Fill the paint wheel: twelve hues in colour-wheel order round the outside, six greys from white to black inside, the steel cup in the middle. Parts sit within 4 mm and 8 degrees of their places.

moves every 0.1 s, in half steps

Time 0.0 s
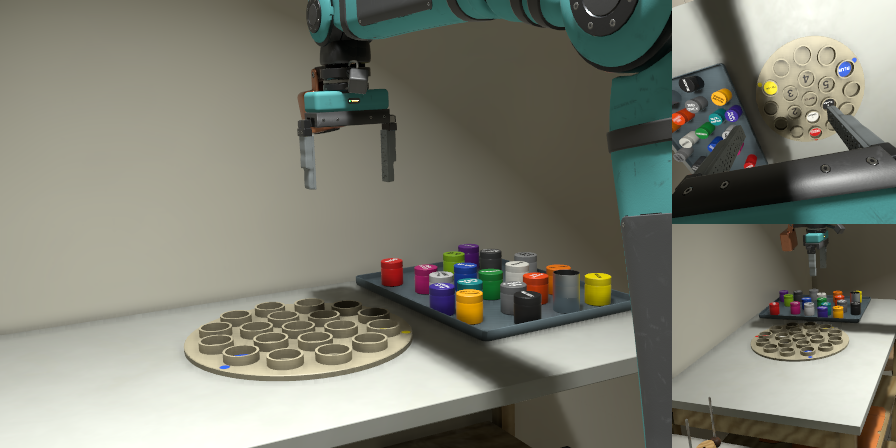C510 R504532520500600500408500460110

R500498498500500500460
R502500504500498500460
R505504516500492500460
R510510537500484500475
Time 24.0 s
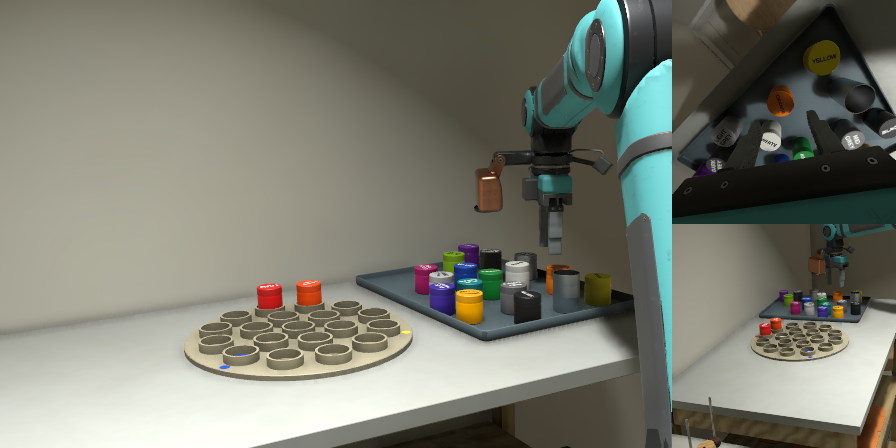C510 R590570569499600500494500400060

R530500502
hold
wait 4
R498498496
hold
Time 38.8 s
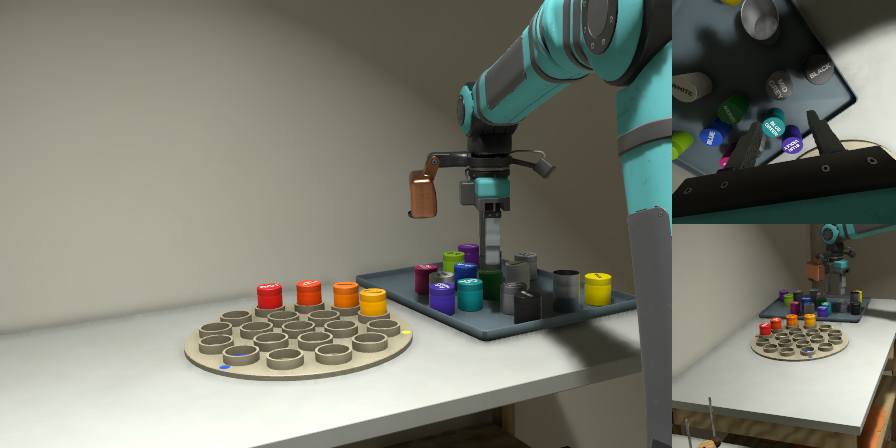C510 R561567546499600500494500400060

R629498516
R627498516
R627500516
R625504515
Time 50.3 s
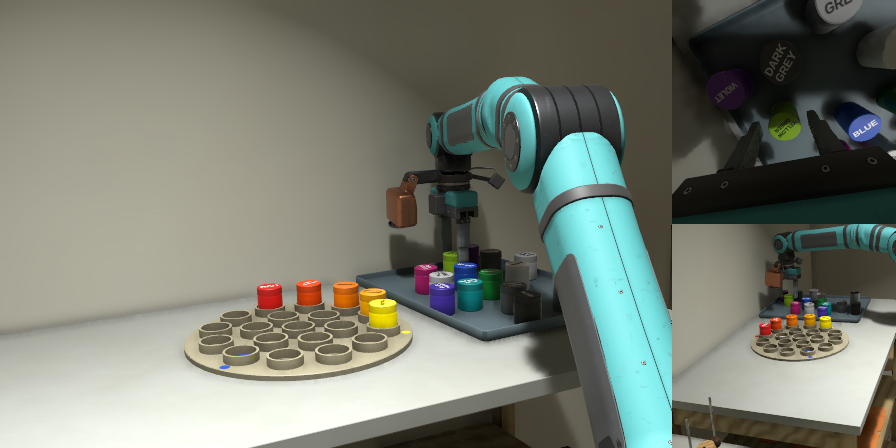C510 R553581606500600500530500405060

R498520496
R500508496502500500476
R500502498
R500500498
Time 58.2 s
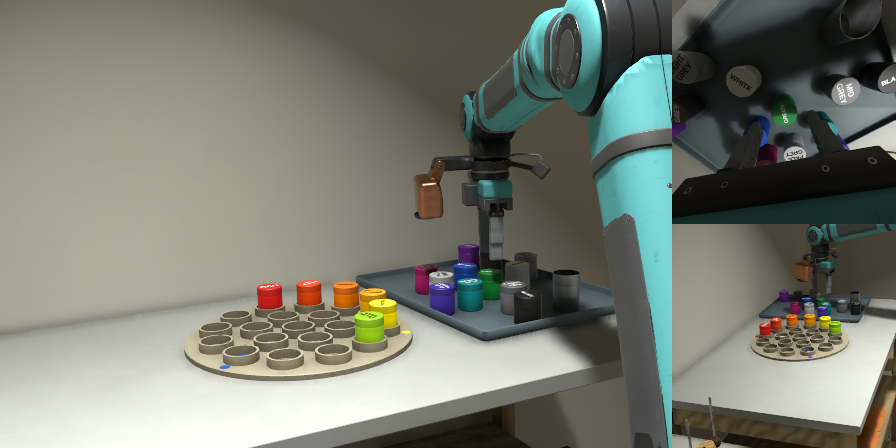C510 R563571567500600500505500400060

R498496498
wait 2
R500516498
R500534498
R500554498
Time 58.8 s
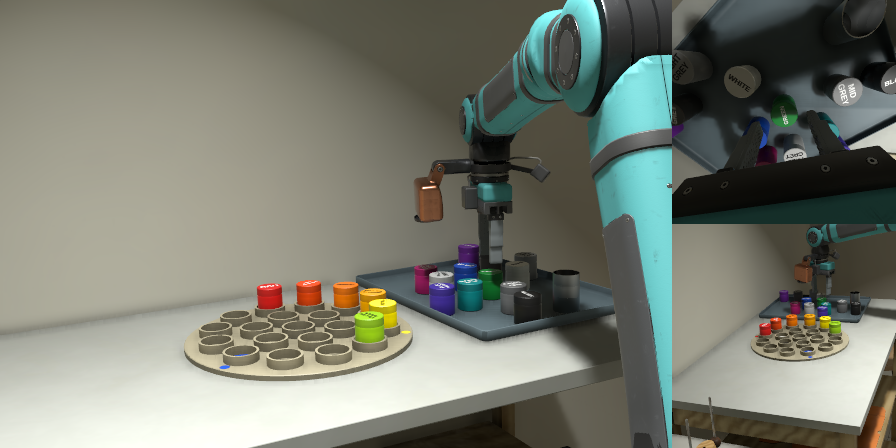C510 R563573567500600500505500400060

R498558498
R498550496
R498536496
R500520496
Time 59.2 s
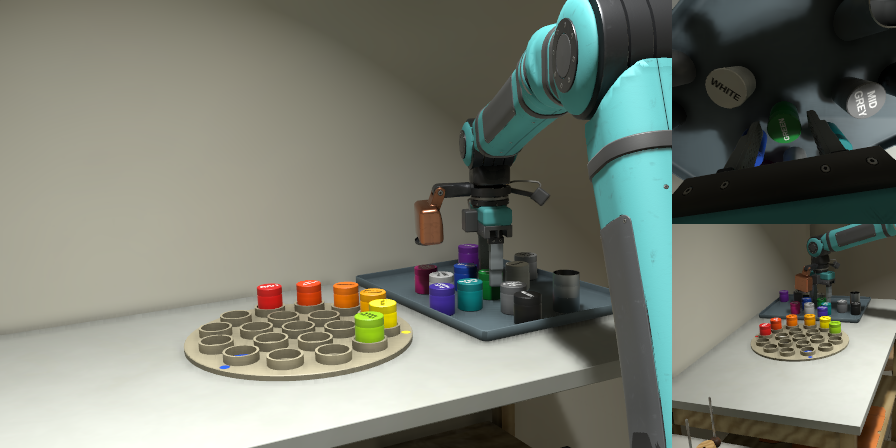C510 R563583567500600500505500400060

R500510498500500500476
hold
hold
R498498498
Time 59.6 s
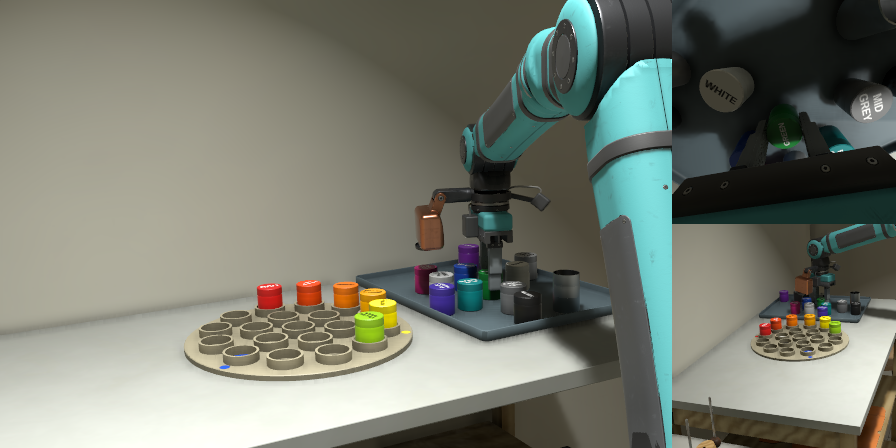C510 R563584567500600500505500400040

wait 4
R500486498500500500504
R498468498
R494434494
R485410483
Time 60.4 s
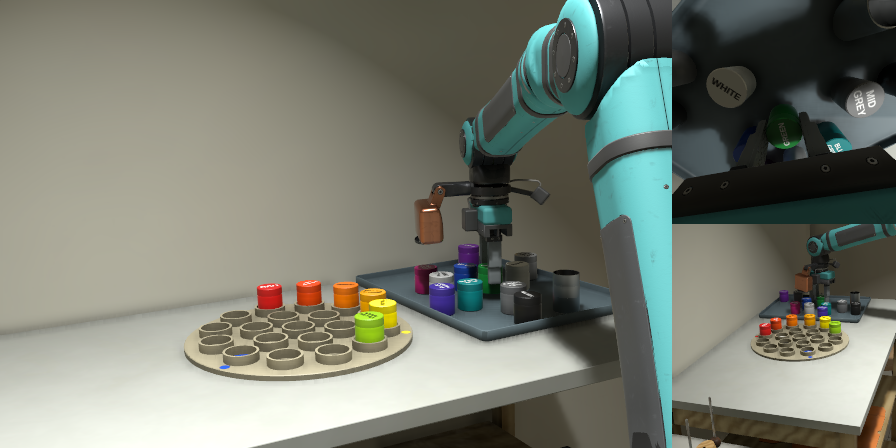C510 R563580567500600500505500400040

R462406458
R440422432
R419452413
R407476404
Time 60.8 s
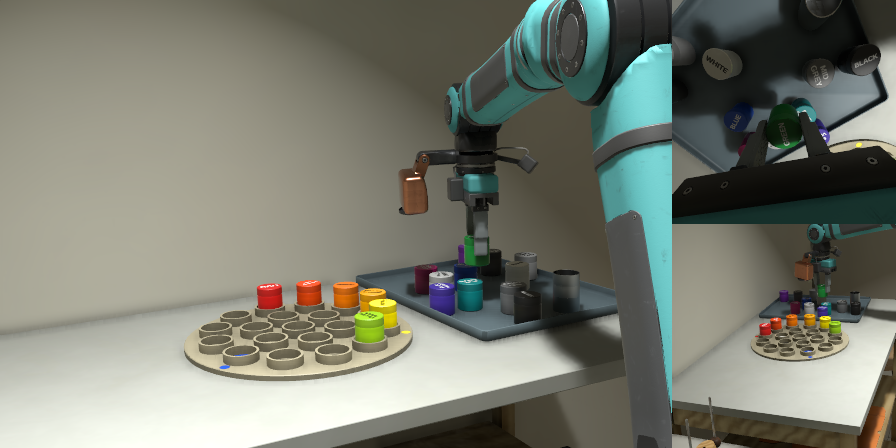C510 R554567558500600500505500400040

R404490400
R404496398
R406496398
R406496398
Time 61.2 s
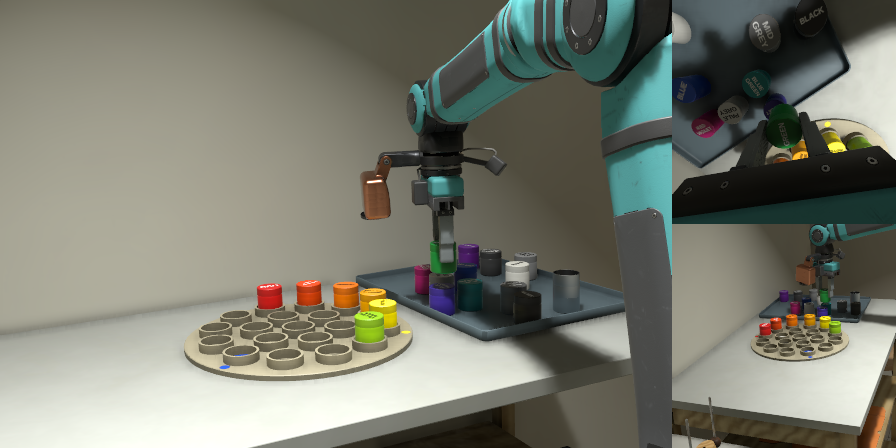C510 R538566541501600500505500400040

R404496400
R404498398
R404498398
R406498398
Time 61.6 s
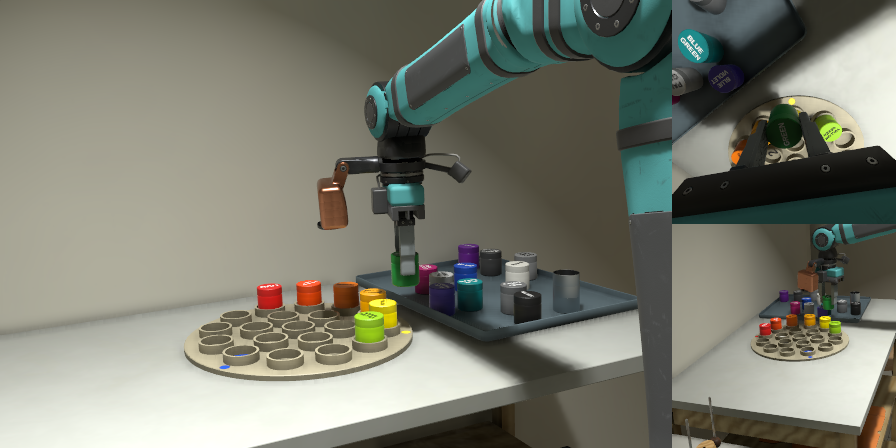C510 R521566523501600500505500400040

R406498400
R406502400
R409506404
R417510413
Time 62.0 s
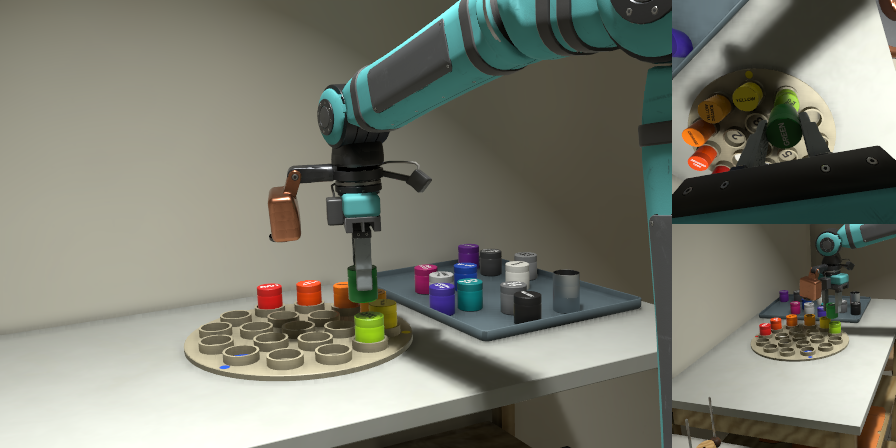C510 R505566506501600500504500400040

R436512432500500502500
R457510453
R477506475
hold
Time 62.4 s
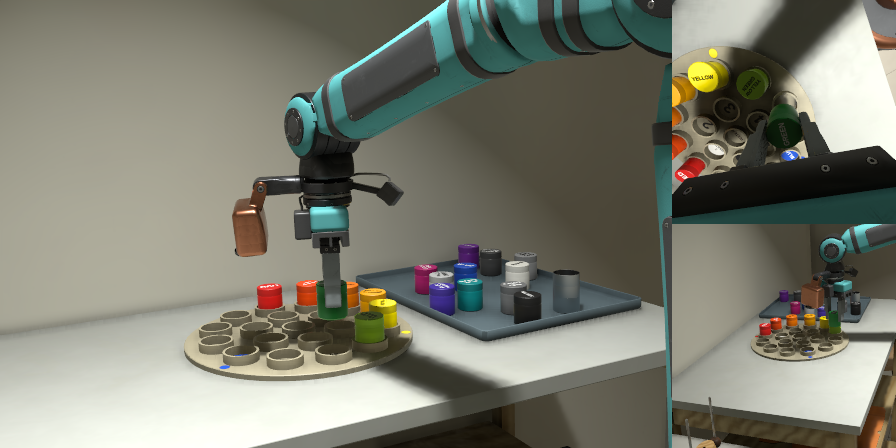C510 R496569497500600500504500400040

R498498496
hold
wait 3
R504498500
hold
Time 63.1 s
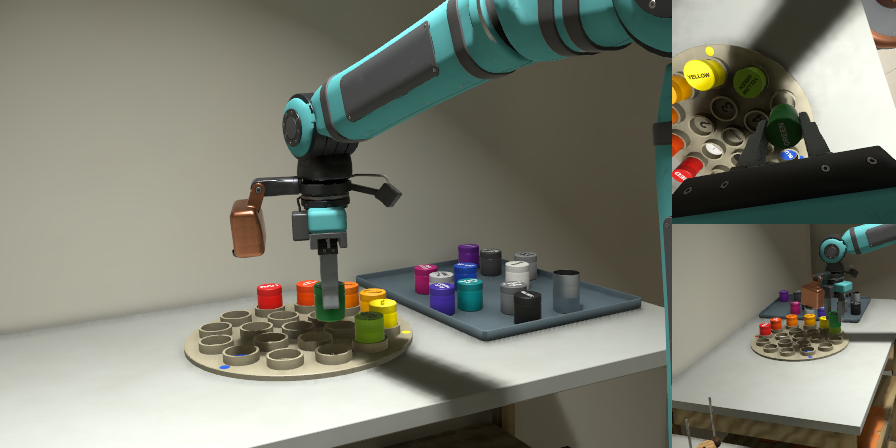C510 R495569497500600500504500400040

hold
hold
hold
R502514500
R502534500
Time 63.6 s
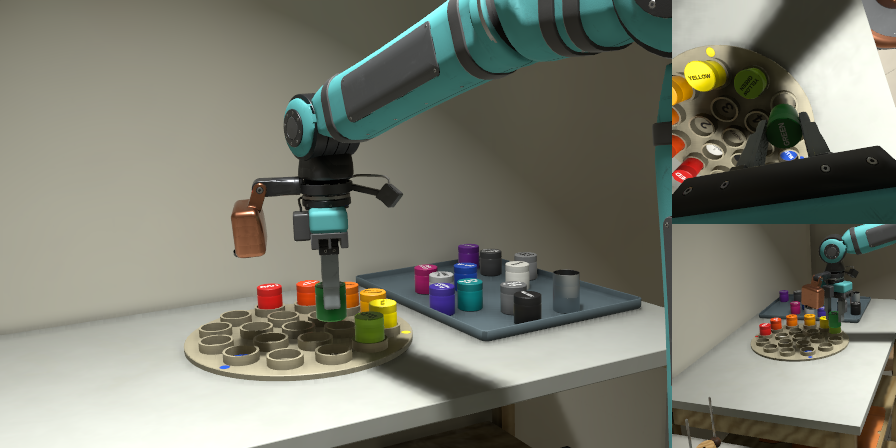C510 R496569497500600500504500400040

R502552500
R502560498
R502552498
R500542498
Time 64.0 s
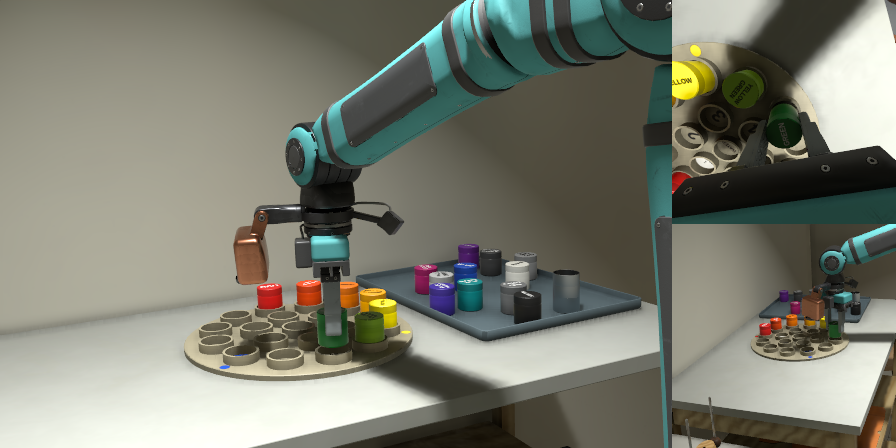C510 R496579497500600500504500400040

R500526498
R500516498
R502508498
hold
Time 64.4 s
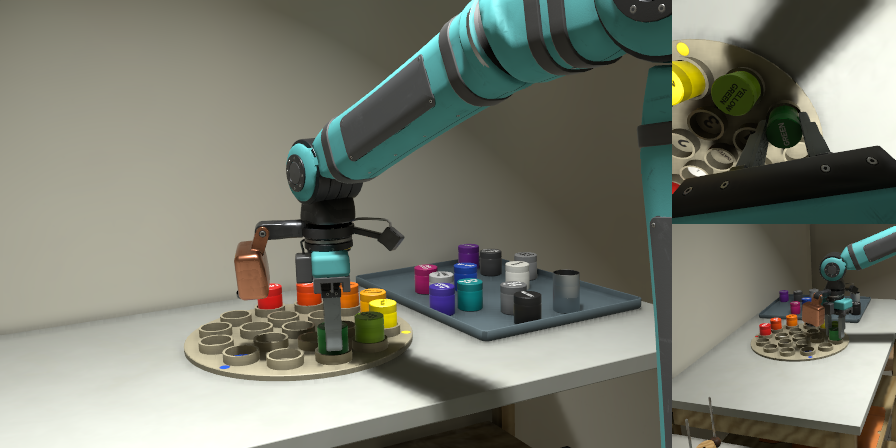C510 R496583497500600500504500400040

hold
R502498498500500500512
R502496498
R502486498
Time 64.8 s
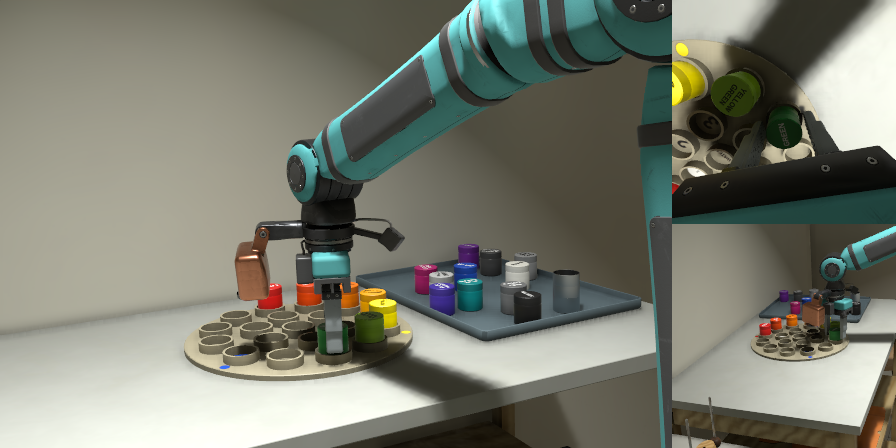C510 R496583497500600500504500400052

R500470500
R502440502
R508414506
R531406526
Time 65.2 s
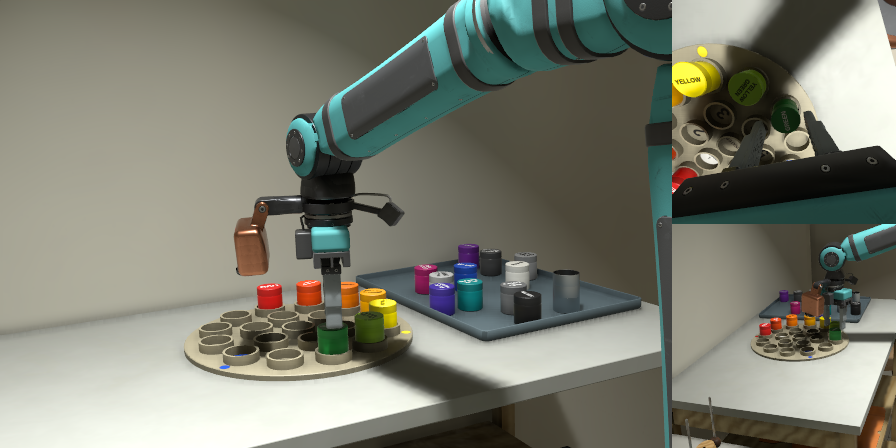C510 R496573498500600500505500400052

R553416549500500500508
R576444573
R587468585
R593486590
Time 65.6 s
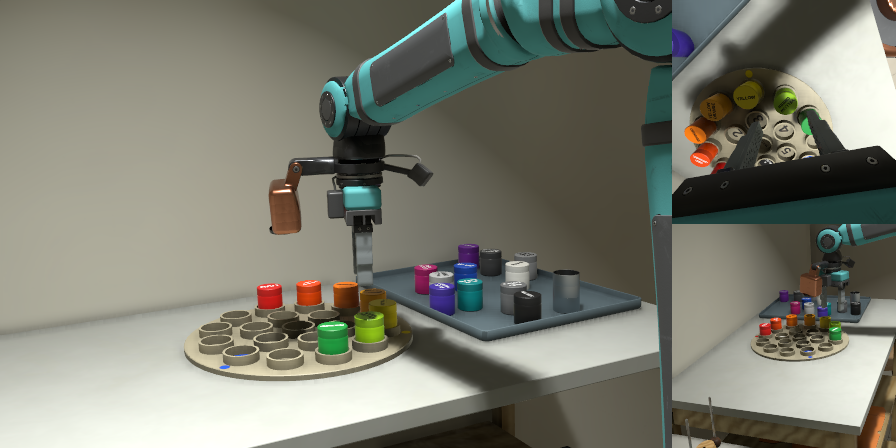C510 R509564510500600499504499400060

R595494590
R595498592
R597498592
R597500592
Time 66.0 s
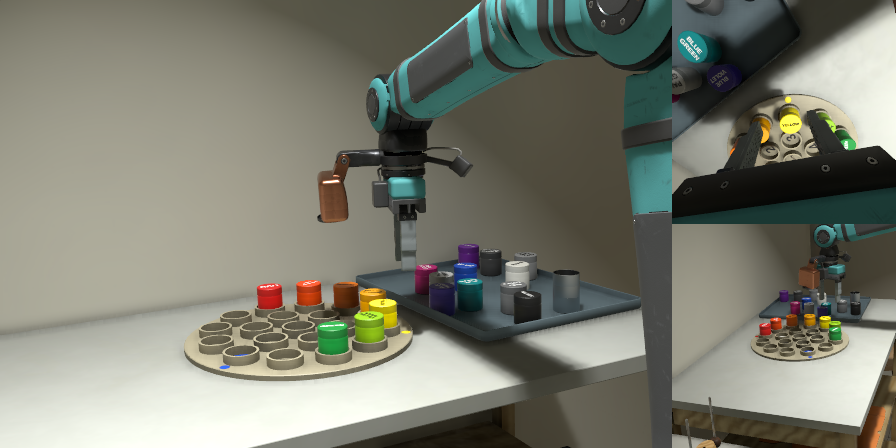C510 R525563526499600499505499400060

R595500592
R595506590
R593512590
R587524583
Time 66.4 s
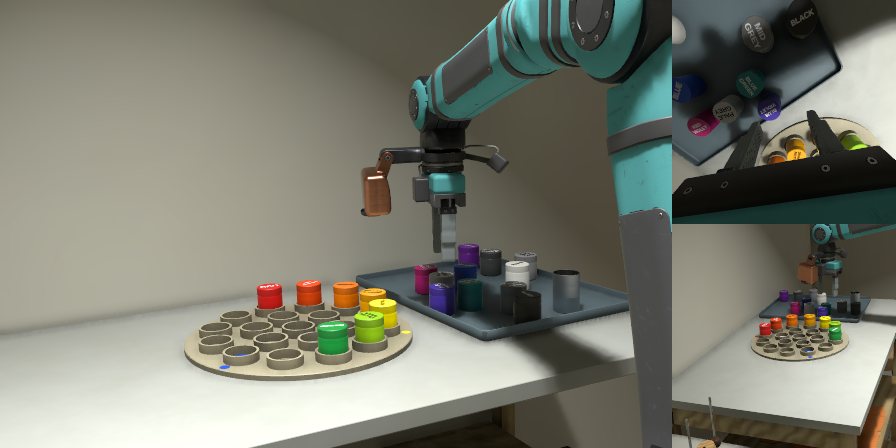C510 R542565542499600499504499400060

R576532575
R557532553
R538524536
R519512517
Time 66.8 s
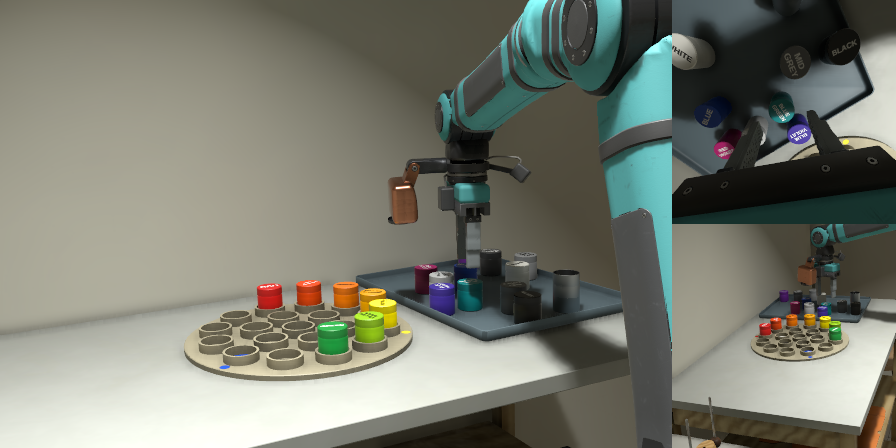C510 R551570552500600499505499400060

hold
hold
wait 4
R496496496
hold
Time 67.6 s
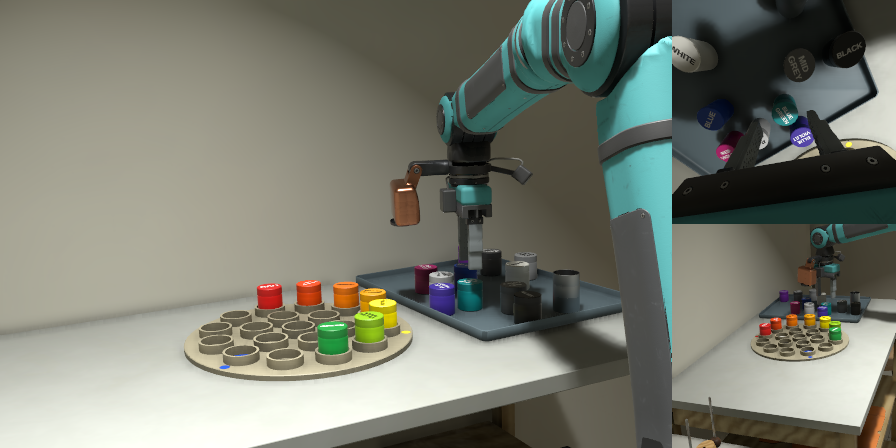C510 R552571552500600500505500400060

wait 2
R500498498
hold
R500508498
R500526498
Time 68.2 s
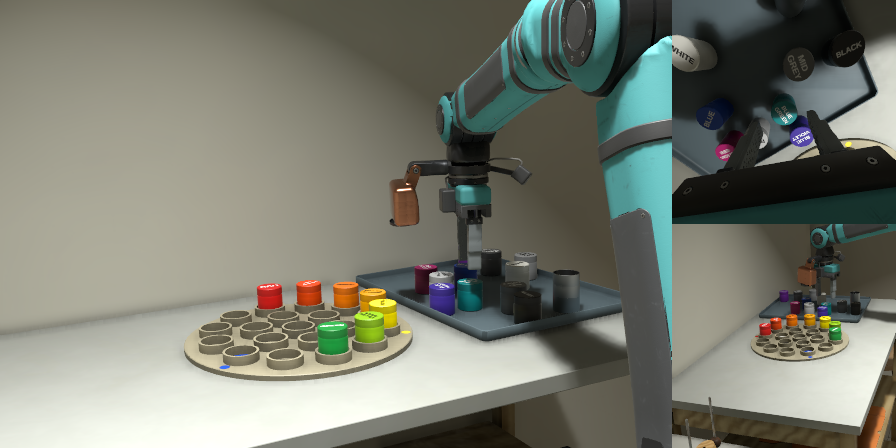C510 R551571552500600500505500400060

R498544498
R498556498
R498554498
R500544496
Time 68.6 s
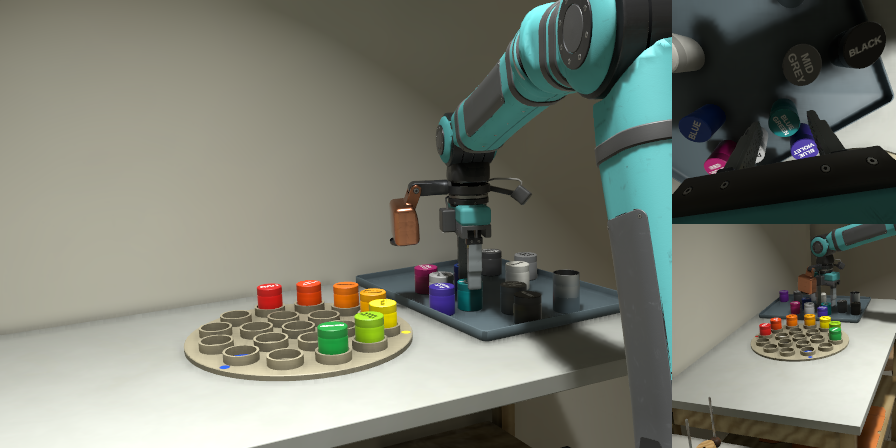C510 R551580552500600500505500400060

R500528498
R500514498
R498506498502500500476
R498502498
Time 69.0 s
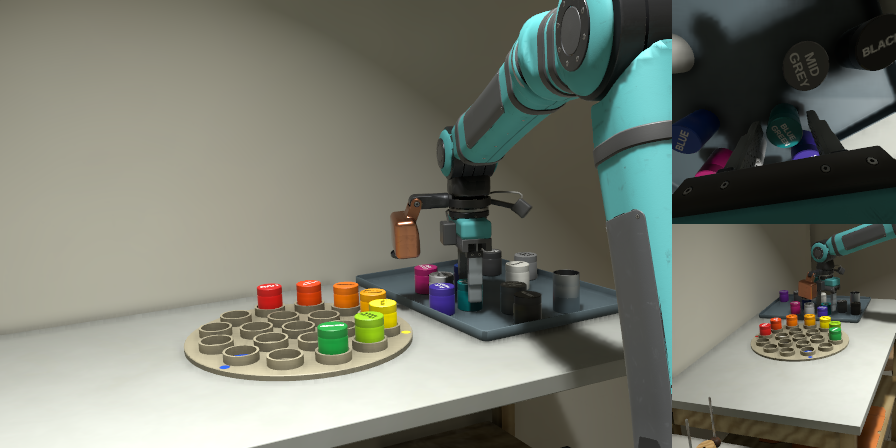C510 R551584552500600500505500400050

hold
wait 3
R500486498500500500504
R500468498
R500434498
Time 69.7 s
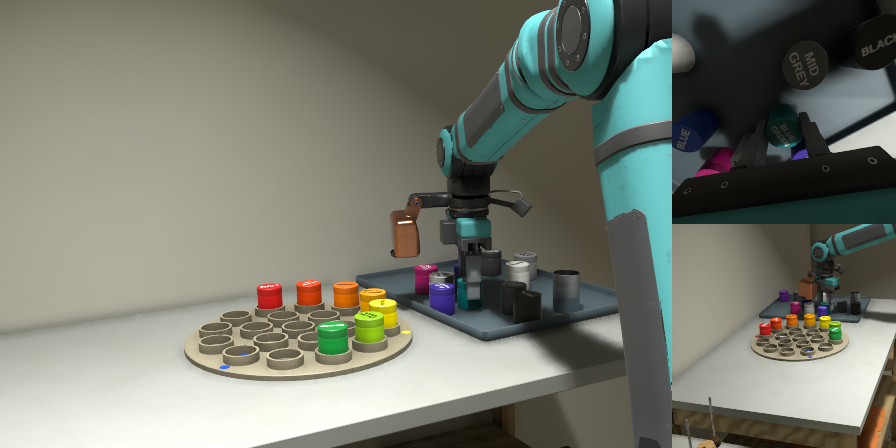C510 R551583552500600500505500400040

R498406496
R490384491
R479378481
R454398461
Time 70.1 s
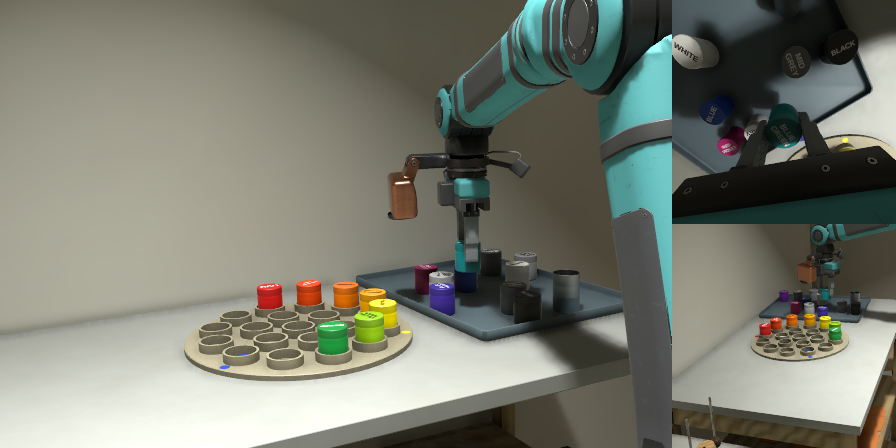C510 R550565551500600500505500400040

R427426440
R406458424
R397480416
R395492414
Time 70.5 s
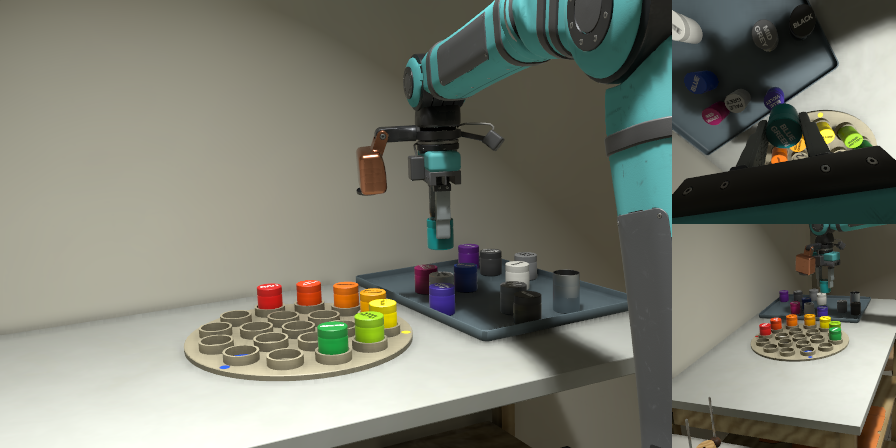C510 R536556540500600500505500400040

R395496414
R395496414
R395498414
R395498414
